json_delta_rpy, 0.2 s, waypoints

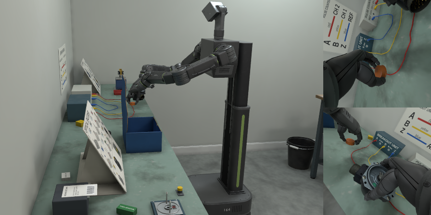R 547 -229 116, -6 30 -95, 95 30 4, 81, tips 12 -6 104, 17 91 102, 3 86 106, -11 89 101, -24 93 82. L 611 -27 101, 21 29 -93, -80 59 0, 36, tips 13 -16 104, 19 -66 105, 5 -63 106, -8 -34 50, -18 -34 46. Base. Camera 833 2098 655, -19 -95 -26, -98 19 2

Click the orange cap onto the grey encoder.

{"right": {"position": {"x": -53.5, "y": 15.8, "z": 0.6}, "rotation": {"roll": 5.1, "pitch": 0.1, "yaw": -2.8}, "grip": 0.83, "thumb": {"thumb_x": -4.5, "thumb_y": 24.8, "thumb_z": 0.9}, "index": {"index_x": 0.8, "index_y": -12.3, "index_z": 3.7}, "middle": {"middle_x": 0.5, "middle_y": -17.2, "middle_z": -0.5}, "ring": {"ring_x": 0.7, "ring_y": -7.7, "ring_z": 2.0}, "little": {"little_x": 1.9, "little_y": -2.2, "little_z": 1.2}}, "left": {"position": {"x": -0.9, "y": 0.0, "z": 0.5}, "rotation": {"roll": 0.0, "pitch": -0.1, "yaw": -0.1}, "grip": 0.26, "thumb": {"thumb_x": -0.5, "thumb_y": -5.5, "thumb_z": -0.9}, "index": {"index_x": 0.1, "index_y": -0.6, "index_z": 0.0}, "middle": {"middle_x": 0.0, "middle_y": 5.0, "middle_z": -1.1}, "ring": {"ring_x": -0.2, "ring_y": 0.7, "ring_z": 0.3}, "little": {"little_x": 0.3, "little_y": 0.0, "little_z": -0.1}}}
